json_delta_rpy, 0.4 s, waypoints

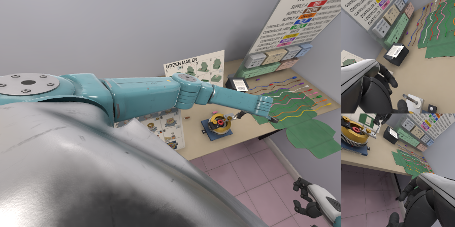R 340 -329 163, 0 0 -100, 98 20 0, 16, tips 16 25 107, 17 69 107, 6 43 74. L 575 -32 153, 3 1 -100, -95 -31 -3, 18, tips 17 -24 107, 17 -70 108, 6 -43 74. Base. Head 39 58. Camera 86 43 674, 41 33 -85, 63 -78 0

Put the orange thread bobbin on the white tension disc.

{"right": {"position": {"x": -0.1, "y": 0.1, "z": -0.2}, "grip": 0.16, "index": {"index_x": 0.7, "index_y": -0.5, "index_z": 0.0}, "middle": {"middle_x": 0.0, "middle_y": -0.1, "middle_z": -0.3}}, "left": {"position": {"x": 24.8, "y": 34.2, "z": 59.4}, "rotation": {"roll": 0.7, "pitch": 0.9, "yaw": -26.8}, "grip": 0.25, "thumb": {"thumb_x": 0.0, "thumb_y": 3.9, "thumb_z": 0.0}, "index": {"index_x": -1.0, "index_y": -3.9, "index_z": 0.0}, "middle": {"middle_x": 0.0, "middle_y": 0.0, "middle_z": -0.8}}, "base": {"forward": -0.1, "left": 0.1, "turn_left": 0.0}}
